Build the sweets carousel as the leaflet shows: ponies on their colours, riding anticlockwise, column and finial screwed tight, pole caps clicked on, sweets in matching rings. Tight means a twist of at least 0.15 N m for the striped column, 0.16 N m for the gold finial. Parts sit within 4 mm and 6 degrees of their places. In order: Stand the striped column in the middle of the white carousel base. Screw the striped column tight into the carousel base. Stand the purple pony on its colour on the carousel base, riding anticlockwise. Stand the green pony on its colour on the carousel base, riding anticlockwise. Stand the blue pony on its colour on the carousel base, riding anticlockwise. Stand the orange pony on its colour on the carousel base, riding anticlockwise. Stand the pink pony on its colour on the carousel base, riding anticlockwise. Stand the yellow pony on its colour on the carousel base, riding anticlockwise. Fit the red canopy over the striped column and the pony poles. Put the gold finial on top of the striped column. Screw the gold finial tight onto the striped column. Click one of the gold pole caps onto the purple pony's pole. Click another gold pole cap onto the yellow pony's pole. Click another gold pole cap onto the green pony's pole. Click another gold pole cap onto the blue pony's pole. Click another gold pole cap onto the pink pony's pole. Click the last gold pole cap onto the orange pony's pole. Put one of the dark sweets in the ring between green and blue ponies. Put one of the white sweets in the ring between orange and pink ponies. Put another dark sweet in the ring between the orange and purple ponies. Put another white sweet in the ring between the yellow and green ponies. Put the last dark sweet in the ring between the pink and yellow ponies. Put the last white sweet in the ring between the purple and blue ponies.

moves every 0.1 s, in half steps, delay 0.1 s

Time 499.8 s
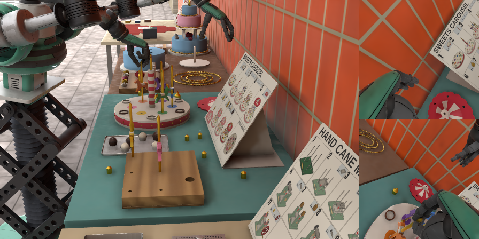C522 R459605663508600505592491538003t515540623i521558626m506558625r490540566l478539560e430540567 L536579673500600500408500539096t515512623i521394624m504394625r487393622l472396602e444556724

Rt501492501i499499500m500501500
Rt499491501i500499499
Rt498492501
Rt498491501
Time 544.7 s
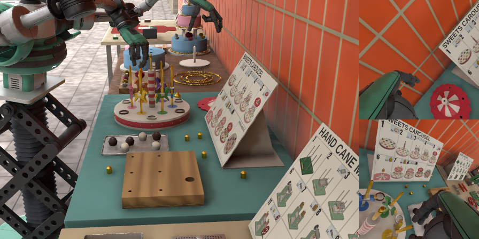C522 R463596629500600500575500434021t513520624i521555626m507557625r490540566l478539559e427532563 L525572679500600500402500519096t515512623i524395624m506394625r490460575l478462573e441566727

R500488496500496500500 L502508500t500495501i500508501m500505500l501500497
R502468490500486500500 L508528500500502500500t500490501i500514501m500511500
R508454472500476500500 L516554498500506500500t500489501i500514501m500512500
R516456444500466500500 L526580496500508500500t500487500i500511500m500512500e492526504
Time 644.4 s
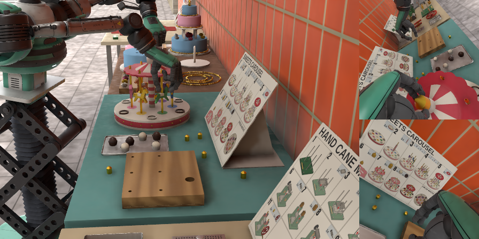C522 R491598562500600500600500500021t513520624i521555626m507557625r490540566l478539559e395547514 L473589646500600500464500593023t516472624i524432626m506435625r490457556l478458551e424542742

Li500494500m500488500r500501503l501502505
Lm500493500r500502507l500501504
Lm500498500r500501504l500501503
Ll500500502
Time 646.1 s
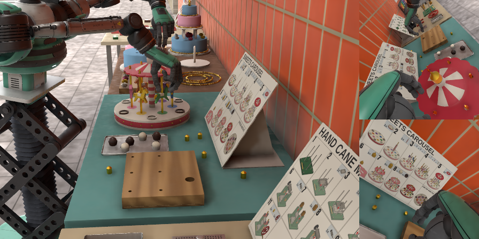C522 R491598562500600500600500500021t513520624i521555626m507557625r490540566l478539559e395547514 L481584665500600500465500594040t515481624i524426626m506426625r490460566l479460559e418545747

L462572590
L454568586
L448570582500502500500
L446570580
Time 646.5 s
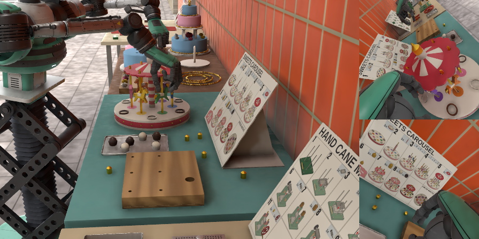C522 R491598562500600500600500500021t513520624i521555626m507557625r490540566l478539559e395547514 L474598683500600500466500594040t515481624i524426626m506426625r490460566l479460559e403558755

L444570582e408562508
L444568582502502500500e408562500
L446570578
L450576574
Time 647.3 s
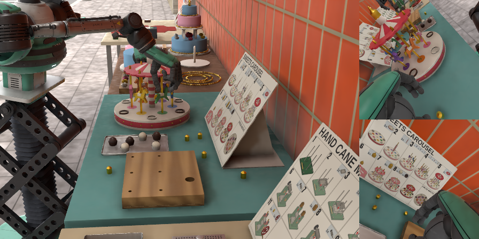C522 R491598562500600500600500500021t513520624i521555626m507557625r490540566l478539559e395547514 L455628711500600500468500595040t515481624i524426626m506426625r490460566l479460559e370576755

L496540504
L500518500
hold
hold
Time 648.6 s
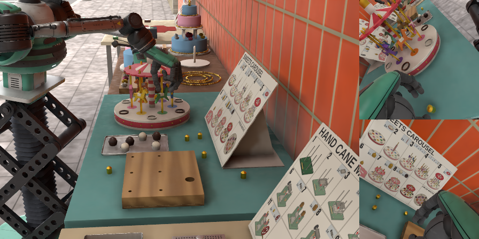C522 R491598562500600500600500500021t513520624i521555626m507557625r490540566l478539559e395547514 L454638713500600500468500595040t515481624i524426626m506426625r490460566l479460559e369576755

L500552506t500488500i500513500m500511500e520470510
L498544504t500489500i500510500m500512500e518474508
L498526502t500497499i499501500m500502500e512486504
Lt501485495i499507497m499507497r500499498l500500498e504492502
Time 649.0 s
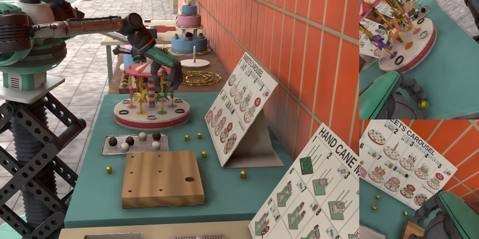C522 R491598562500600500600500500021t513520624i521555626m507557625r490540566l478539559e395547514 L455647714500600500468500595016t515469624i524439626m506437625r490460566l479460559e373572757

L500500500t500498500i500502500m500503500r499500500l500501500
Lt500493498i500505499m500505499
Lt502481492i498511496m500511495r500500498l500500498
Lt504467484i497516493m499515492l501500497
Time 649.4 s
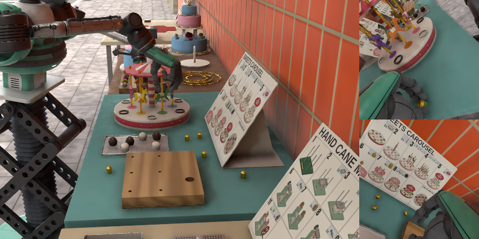C522 R491598562500600500600500500021t513520624i521555626m507557625r490540566l478539559e395547514 L455648714500600500468500595009t515465624i524442625m506441625r490460566l479461559e374571757

Lt503476489i498511495m499512494
Li497512495m499513494r500500497l501499498
Lt502478490l501499498
L500490500t502479492i497512496m499512495r500500497l500500498
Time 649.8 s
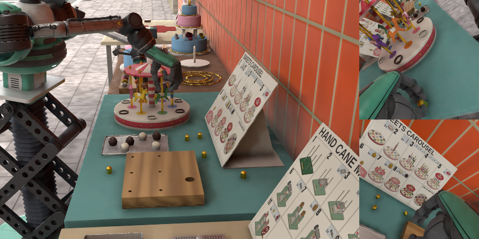C522 R491598562500600500600500500021t513520624i521555626m507557625r490540566l478539559e395547514 L454648714500600500468500595006t516463623i524443624m506441625r490460562l479460556e374571757

L500472500r500500497l500500498e494486502
L502446498i498512496l500500498
L502422494500498500500t501481492i498511496m501510495r500499497l500499498
L508404488500494500500t501483493i499509496m501509495l500499498
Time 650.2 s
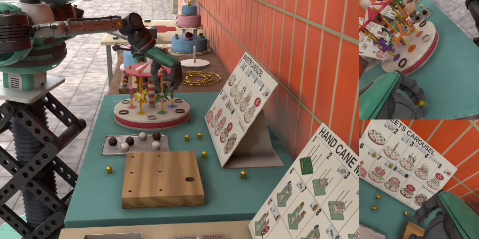C522 R491598562500600500600500500021t513520624i521555626m507557625r490540566l478539559e395547514 L455641714500600500468500595006t516463623i523443625m505442625r490460559l479460553e373569757

L512398478500494500500t500486495i499508497m501508496
L522400464500494502500t500487495i499507497m500508496r499499499l500499499e518500502
L530406450500494502500
L536414440500494500500m500507497r499499499
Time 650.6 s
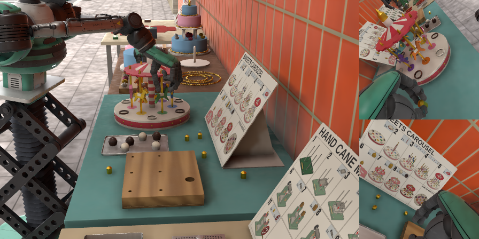C522 R491598562500600500600500500021t513520624i521555626m507557625r490540566l478539559e395547514 L458621708500600500464500593007t516464623i524443625m506441625r490459557l478459551e372569757

L540424432500494500500t501485494m500508496r500498499
L544432424500494500500t501482493i498508497m499510495
L546436420500494500500i498509497
L548438420500494500500t501481493
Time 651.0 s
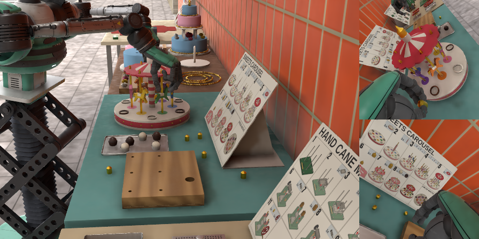C522 R491598562500600500600500500021t513520624i521555626m507557625r490540566l478539559e395547514 L465607696500600500460500592007t516464623i524443625m506441625r490457556l478458551e384565758

L548438422500494500500i498510496m500511495
L548440420500494500500t501480492
L546440420500494500500t501481493
L546450422500494498500
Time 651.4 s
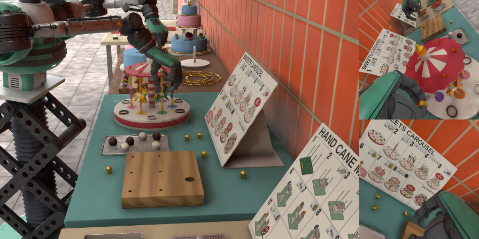C522 R491598562500600500600500500021t513520624i521555626m507557625r490540566l478539559e396547514 L475593678499600501456499590006t515464623i524443625m506441625r490457556l478458551e402558755

L544466424500494498500
L534492442498494498500t501482493i498508497
L518516468
L504524492t501484494m500510496
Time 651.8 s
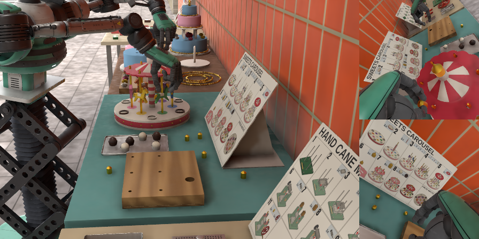C522 R491598562500600500600500500021t513520624i521555626m507557625r490540566l478539559e395547514 L483588664500600500453500588006t515464623i523443624m506441625r490457556l478458551e417552748

L498516500500498500500
Li499507498
Lt501485495
hold
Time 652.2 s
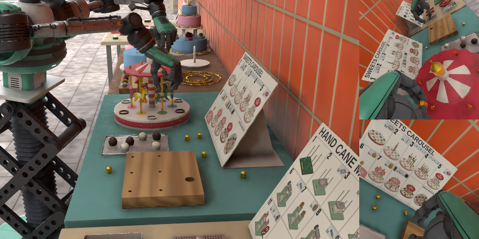C522 R491598562500600500600500500021t513520624i521555626m507557625r490540566l478539559e395547514 L483591664500600500452500588007t515464623i524443625m507441625r490457556l478458551e418552748

Lt502484494i498508497
L496502500t502478491i498509496m499512494
L492504500i498510496
L490508500
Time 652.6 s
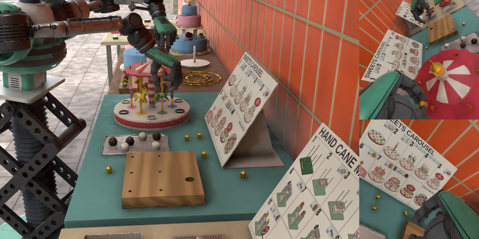C522 R491598562500600500600500500021t513520624i521555626m507557625r490540566l478539559e395547514 L483591664500600500452500588007t515464624i524444625m507441625r490457556l478458551e418552748

L494508500t503478491m499513494
L498510500
L500512502
L500514502
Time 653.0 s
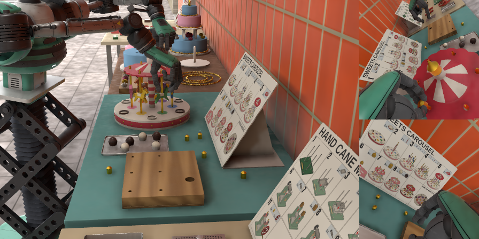C522 R491598562500600500600500500021t513520624i521555626m507557625r490540566l478539559e395547514 L482593663500600500452500588006t515464624i524444625m507441625r490457556l478458551e417553749

Re500500498 L500512500e498496500
L500512500
L498510500
L498512500
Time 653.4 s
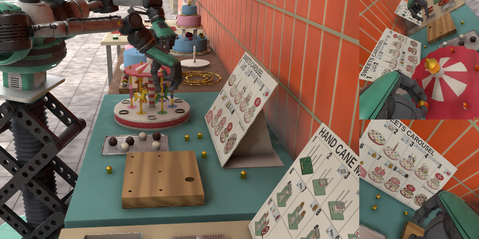C522 R491598562500600500600500500021t513520624i521555626m507557625r490540566l478539559e395547514 L482596664500600500452500588006t515464624i524444625m507441625r490457556l478458551e417553749

L500512500
L500512500
L500512500
L498512500
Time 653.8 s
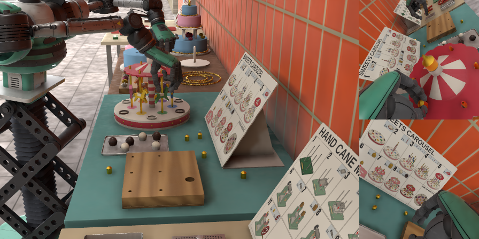C522 R491598562500600500600500500021t513520624i521555626m507557625r490540566l478539559e395547514 L482598664500600500452500588006t515464624i524444625m507441625r490457556l478458551e417553749

L498516500
L500520502
L500522502
L502500500500500500500
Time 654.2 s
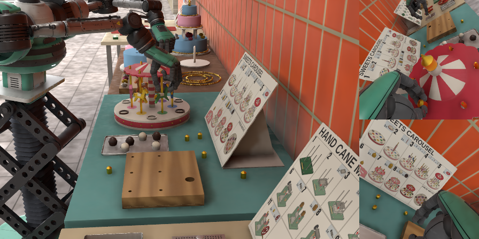C522 R491598562500600500600500500021t513520624i521555626m507557625r490540566l478539559e395547514 L482599663501600500452501588006t516464623i524444625m507441625r490457556l478458551e417553749

L500498502
hold
hold
hold
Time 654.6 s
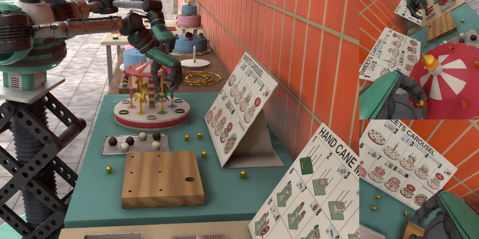C522 R491598562500600500600500500021t513520624i521555626m507557625r490540566l478539559e396547514 L482599664501600500452501587006t516464623i525444625m507441625r490457556l478458551e416554749

hold
Rt502508500i502508500m500509500
Rt502502500i502513500m500511500
Rt502496500i502520500m500514500
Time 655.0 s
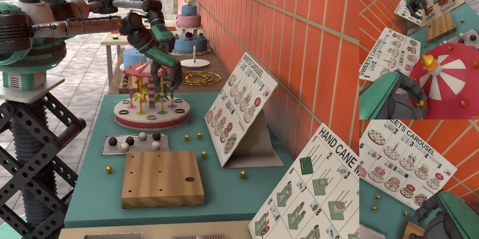C522 R491598562500600500600500500021t514523624i522558626m507561625r490540566l478539559e395547514 L482599664501600500452501588006t516464624i525444625m507441625r490457556l478458551e416554749

Rt501487501i501522500m500515501 Lt503478491m498513493
Rt500483500i501517500m500518500
Rt500484500i501519500m500521500
Rt500482500i500519500m500518501
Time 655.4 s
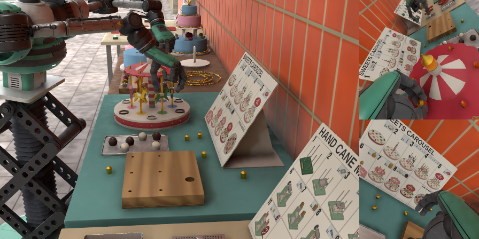C522 R491598562500600500600500500056t515510625i523582626m507581625r490540566l478539559e395547514 L482599664501600500452501588006t517464624i524444625m505442624r490457556l478458551e416554749

Rt500485500i500516500m500520500
Rt500488499i500511499m500515499
Rt500491498m500510499
Ri500505499
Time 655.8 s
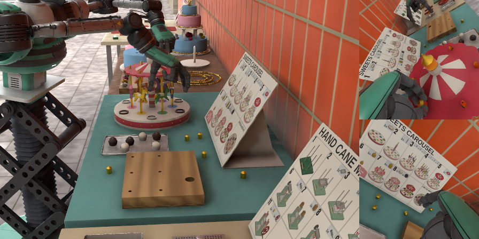C522 R491598562500600500600500500093t515493624i524601626m507602626r490540566l478539559e395547514 L482599664501600500452501588005t517464624i524444625m505442624r490457556l478458551e416554749

R494504496500494500500t500507500i500495500m500494500 L500500500502500502500t500488496i498505498m500507497
R484516486500484500500t500514501i500488500m500488500 Lt500499500i500501500m500501500
R472528476500474500500t500515501m500488500 L500498500t500501500i500499500m500499500
R462538470500468500500t500513500i500490500m500488500 Lt500501500i500499500m500498500
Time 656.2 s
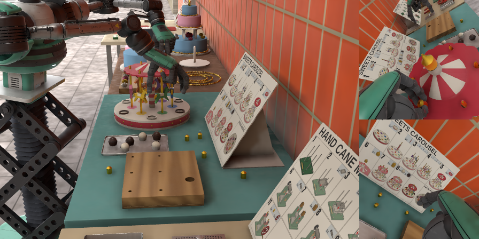C522 R489600560500600500600500507082t515499624i524594626m507597625r490540566l478539559e394548513 L482599664500600500452499588008t517465624i524443625m505442625r490457556l478458551e417553749

R458540468500464500500t500513500i500488500m500488500 L500488500t500501500i500498500m500498500
R458540466500462500500t500513500i500487500m500488500 L500470500t500502500i500497500m500497500
R460538466500462500500t500512500i500489500m500488500 L508452508t499506500i500492500m500493500r500501502l500501502
R460540466500462500500t500503500i500495500m500489500 L522444528i500492500m501493500r500500504l500502505
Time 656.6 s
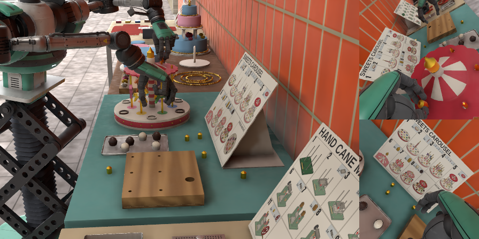C522 R481608554500600500595500531052t515514624i524580625m507583625r490540566l478539559e384553508 L482595664500600501452499588013t517467624i525441625m505439625r490457556l478458551e417553749

R460542466500462500500t500502500i500495500m500495500 L540458552t498505500i499494500m501496500r500501504l500501504
R460540466500462500500t500498500i500499500m500499500 L558490574r500503504
R460540468500460500500t500508499i499495499m499497499r500500499l500500499 L568522586r500503504l501500502
R460540468500460500500t500501500i500498500m500498500r500500501l501500500 L570534592r500501504
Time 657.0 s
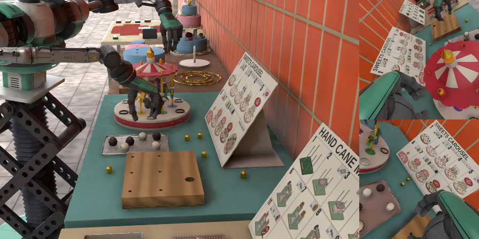C522 R473616547501600500584500555044t515517624i524575625m507576625r490540566l478539559e376557505 L491589675500600500452499588024t515473624i524434625m506433625r490459561l478460555e417552749

R460542468500462502500t500505500i500497500m500497500r499500500 L570534590r500499504l500500502
R458540466500462502500t500499500i500501500m500500501r500500501 L568532588500500498500r500500502l500500502e518498492
R458540466500462500500i500501500 L560528576r500500502
R460540466500460500500m500501500 L544518556
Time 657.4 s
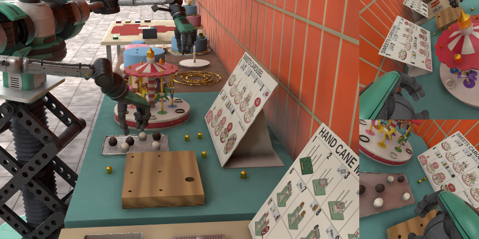C522 R466623542500600500568500573037t515521624i524573625m506573625r490540566l479539559e371560504 L503596691499600500452500588025t515473624i524433625m506433625r490459565l478460558e419554748

R460540466500462500500 L524512534l500500501
R458540468500462500500 L510504516
R458540466500462500500
R458540466500460500500e506502500 Ll501501501
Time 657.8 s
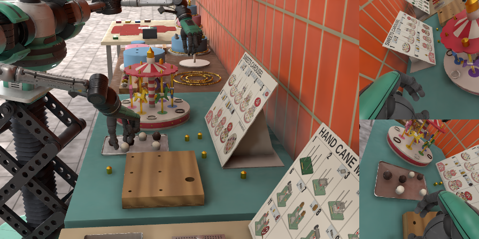C522 R456633534501600500544500590039t515520624i524574625m506574625r490540566l479539559e369562504 L510598699500600500452500588025t515473624i524433625m506433625r490460566l478460559e421554746

R464538470500464500500
R472530476498472500500
R480520484498480502500
R488510492
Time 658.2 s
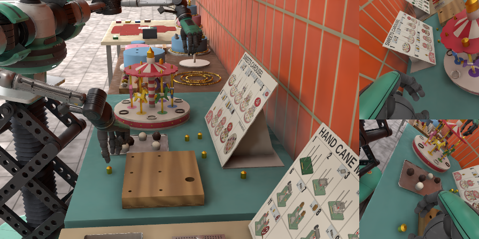C522 R450639529501600500524499597039t515520624i524574625m506574625r490540566l479539559e369563504 L510598699500600500452500588025t515473624i524433625m506433625r490460566l479461560e421554746

hold
R500500500500500500500
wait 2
R498522500t500501500i500498500m500498500
R496542500t500507500i500493500m500492500
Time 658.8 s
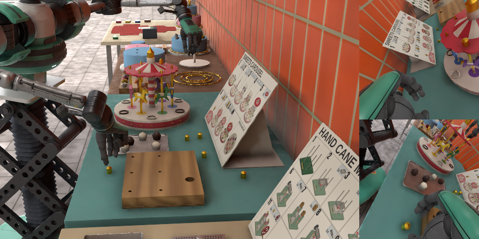C522 R449640528500600500520500598039t515520624i524574625m506574625r490540566l479539559e370563504 L510598699500600500452500588025t515473624i524433625m506433625r490460566l479461560e421554746

R496552500t500511500i500489500m500488500
R498542500t500511500i500489500m500488500
R500526500t500510500i500490500m500495500
Rt500502500i500495500m500495500
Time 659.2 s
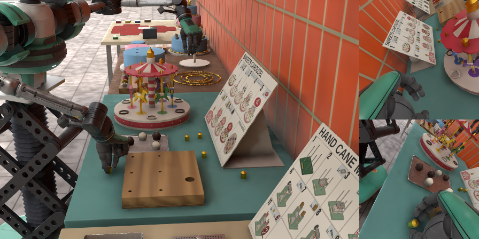C522 R448649528500600500520500598019t515529624i524564625m506563625r490540566l479539559e372565504 L510598699500600500452500588025t515473624i524433625m506433625r490460566l479461560e421554746

R500500500t500502500i500496500
Rt500504499i499497499m500497499
Rt502516495i499492497m499493496r500500497l500500498
R500500500
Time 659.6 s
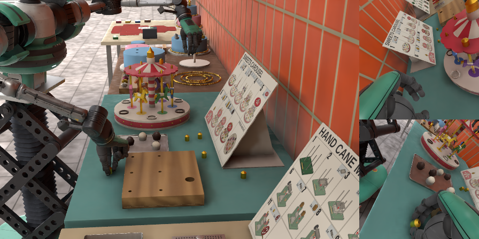C522 R448650528500600500520500598012t515532624i524559626m506559626r490540566l479539559e372566505 L510598699500600500452500588025t515473624i524433625m506433625r490460566l479461560e421554746

Rt502512496m500496498r500500497l501500497
Rt501513495i498492497m500495498r500500497l501501497
Rt502515494i498491496m500494497r500500497
R500488500t501514495i498491497r500500497l500500498
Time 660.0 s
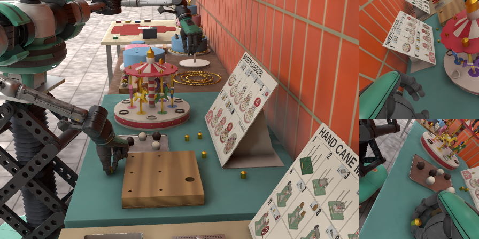C522 R448650528500600500520500598007t515536623i524558625m506557624r490540563l479539556e372566505 L510598699500600500452500588025t515473624i524433625m506433625r490460566l479461560e421554746

R500470500t501515495i498490496m500493497r500500497l500500498
R502446508500508500500i498489497l500500498
R506424524500520500500i498490497r500501497l500501498
R516418548500530500500
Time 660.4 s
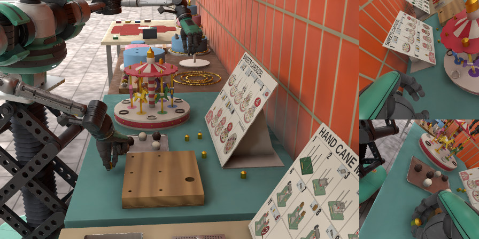C522 R448645528500600500521500598006t515536623i524558625m506557624r491540559l479540554e370565504 L510598699500600500452500588025t515473624i524433625m506433625r490460566l479461560e421554746

R526428574500534500500t502513496i498491497m499495498l500501498
R532442592500534500500t502512496i498492497r499501499
R534446598502536500500t501510496i498493497m500496498r499501499l500501499e516484502
R534446598502536500500t501509497m500497499
